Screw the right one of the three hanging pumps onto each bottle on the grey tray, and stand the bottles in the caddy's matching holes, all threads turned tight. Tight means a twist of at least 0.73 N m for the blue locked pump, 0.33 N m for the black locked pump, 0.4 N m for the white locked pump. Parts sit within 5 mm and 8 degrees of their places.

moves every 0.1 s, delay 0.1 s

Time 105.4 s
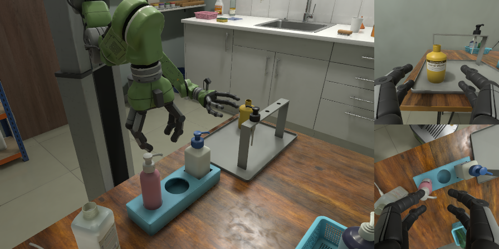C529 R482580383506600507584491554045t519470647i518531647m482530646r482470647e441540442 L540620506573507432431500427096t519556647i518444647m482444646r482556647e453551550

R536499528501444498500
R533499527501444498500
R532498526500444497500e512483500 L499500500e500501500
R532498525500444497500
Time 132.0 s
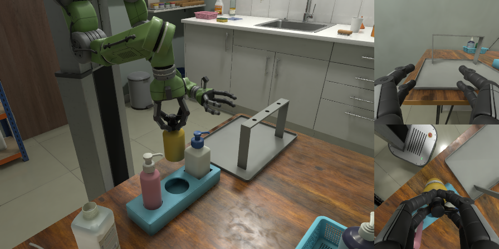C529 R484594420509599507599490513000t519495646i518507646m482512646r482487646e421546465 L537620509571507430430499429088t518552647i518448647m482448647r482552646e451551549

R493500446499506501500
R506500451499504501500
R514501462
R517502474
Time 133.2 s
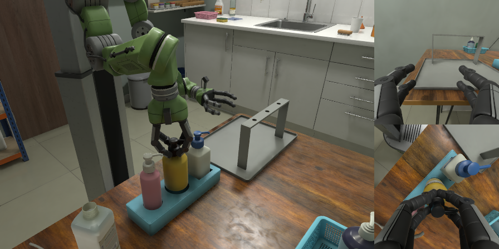C529 R488595393509600505599491505000t519495646i518507646m482512646r482487646e437547450 L537620508571507430430499429088t518552647i518448647m482448647r482552646e451551549

hold
R500498501
hold
hold
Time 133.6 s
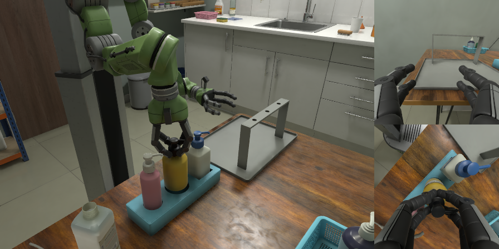C529 R488595393509600505599491505000t519495646i518507646m482512646r482487646e437547450 L537620508571507430430499429088t518552647i518448647m482448647r482552646e451551548

hold
hold
hold
R500500501
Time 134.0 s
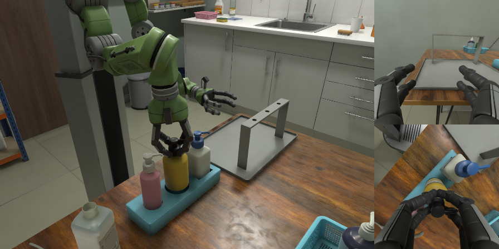C529 R488595393509600505599491505000t519495646i518507646m482512646r482487646e437547450 L537620508571507430430499429088t518552647i518448647m482448647r482552646e451551549

R500502500
R500503500
R500504500
R500504500
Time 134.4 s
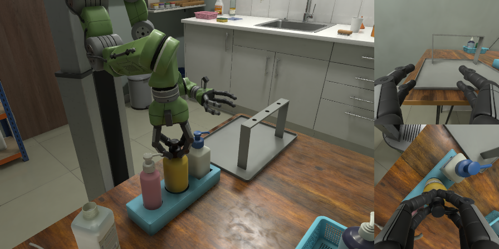C529 R488597393509599505599491505000t519495646i518507646m482512646r482487646e437548450 L537620508571507430430499429088t518552647i518448647m482448647r482552646e451551549

R499504501
R499504501
R499505501
R499505501
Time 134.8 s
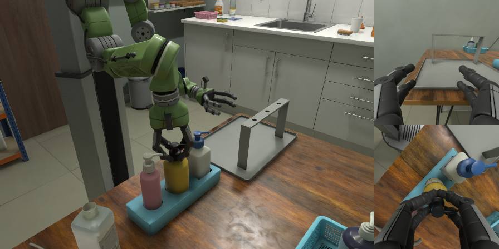C529 R488599392509600505599491505000t519495646i518507646m482512646r482487646e437548450 L537620508571507430430499429088t518552647i518448647m482448647r482552646e451551549

R499505501
R500504500
R500504501
R499504501
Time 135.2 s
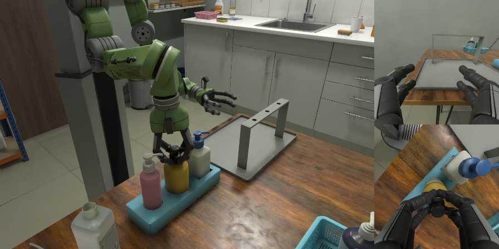C529 R488601392508600505599491505000t519495646i518507646m482512646r482487646e437549450 L537620508571507430430499429088t518552647i518448647m482448647r482552646e451551549

R499504501
R499504500
R499505500
R499505501
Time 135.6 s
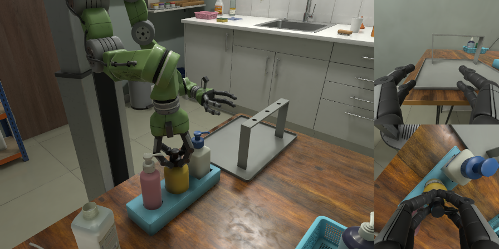C529 R488604392508600505599491505000t519495646i518507646m482512646r482487646e437549450 L537620508571507430430499429088t518552647i518448647m482448647r482552646e451551549

R500504501
R500504501
R499504501
R499504501
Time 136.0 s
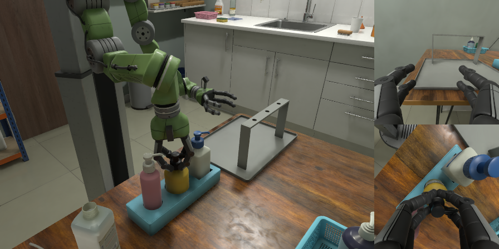C529 R488606393508600505599491505000t519495646i518507646m482512646r482487646e437550450 L537620508571507430430499429088t518552647i518448647m482448647r482552646e451551549

hold
hold
R499500500500499499500
Rt500502498i500494497m500493497r500508497
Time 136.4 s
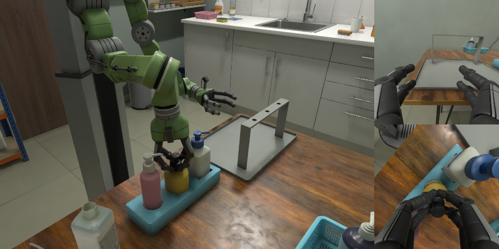C529 R488607393509599505599491505000t519495646i518507646m482512646r482487646e436550451 L537620509571507430430499429088t518552647i518448647m482448647r482552646e451551549

R499500500500499500500t500490500i500508500m500504499r500497499
Rt500479501i500519501m500514500r500487500
Rt499478501i500521501m500516500r500486500
Rt499484501i500520501m500513501r500488501
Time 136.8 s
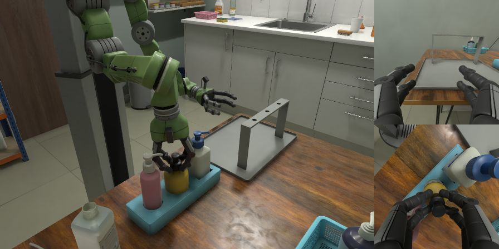C529 R488607392509599505599491507020t519481647i518517646m482519646r482480646e436550451 L537620509571507430430499429088t518552647i518448647m482448647r482552646e451551549

Rt500495500i500508500m500506501
Ri500502500r500498500
hold
hold
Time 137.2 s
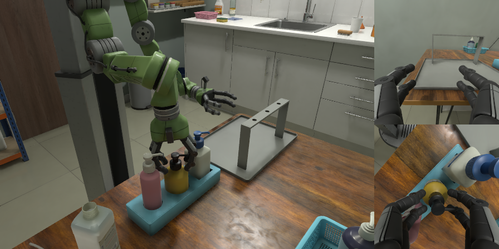C529 R488607392509599505599491507042t519472647i518529647m482529647r482472647e436550451 L537620509571507430430499429088t518552647i518448647m482448647r482552646e451551549

R500488501t500498500i500501500m500501500r500498500e501502499
R500475501e502500498
R500460501t500499500
R498452501
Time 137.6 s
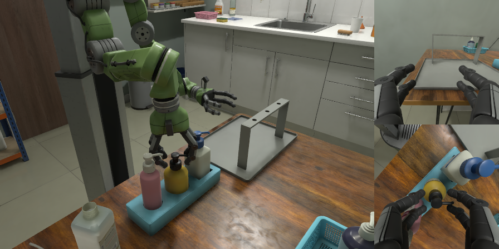C529 R488601393509599505599491507043t519470647i518530647m482529647r482470646e437550450 L537620508571507430430499429088t518552647i518448647m482448647r482552646e451551548

R495452505
R491458511
R482470521e487483517 Le500501500
R475481528e480488526
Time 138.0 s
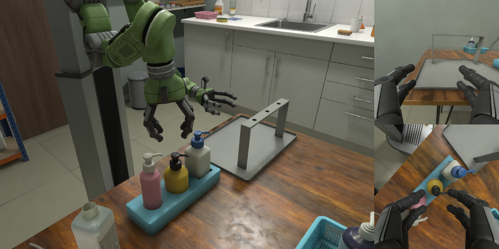C529 R486582395510599505599490507043t519470647i518530647m482529647r482470646e437545450 L537620508571507430430499429088t518552647i518448647m482448647r482552646e451551548

R475490527e480493526
R481495521e485496520
R489498512
hold
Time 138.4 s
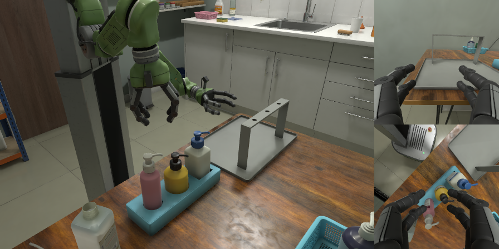C529 R477578406509599505599490507044t519470647i518530647m482529647r482470646e429542460 L537620509571507430430499429088t518552647i518448647m482448647r482552646e451551548

hold
hold
R500500500
hold
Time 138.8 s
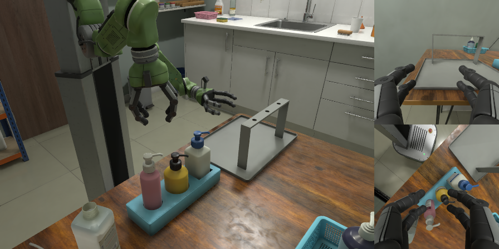C529 R477578406509599505599491507044t519470647i518530647m482529647r482470646e429541461 L537620508571507430430499429088t518552647i518448647m482448647r482552646e451551549

hold
hold
hold
hold
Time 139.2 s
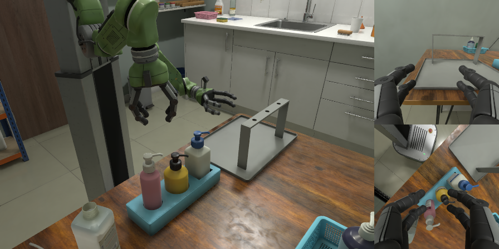C529 R477578406509599505599491507044t519470647i518530647m482529647r482470646e429541461 L537620509571507430430499429088t518552647i518448647m482448647r482552646e451551549

hold
hold
hold
hold
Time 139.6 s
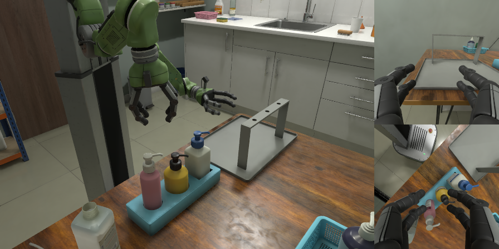C529 R477578406509599505599491507044t519470647i518530647m482529647r482470646e429541461 L537620509571507430430499429088t518552647i518448647m482448647r482552646e451551549

hold
hold
hold
hold
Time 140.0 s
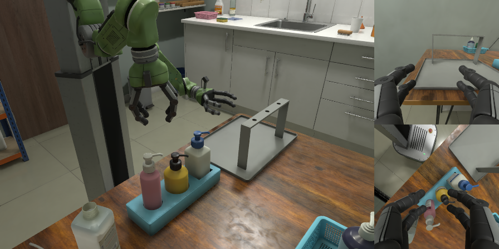C529 R477578406509599505599491507044t519470647i518530647m482529647r482470646e429541461 L537620509571507430430499429088t518552647i518448647m482448647r482552646e451551549

done
